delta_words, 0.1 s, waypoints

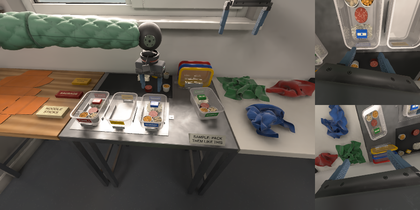R 296 129 543, 0 100 0, -100 0 8, 110. L -29 343 493, 0 100 2, -94 -1 33, 65. Head 5 42. Camera 1267, 0 68 74, 100 0 0

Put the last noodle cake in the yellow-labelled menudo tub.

R right 0 tipaway 0 L left 9 down 2 away 29 tipaway 1 cw 9 tipleft 1
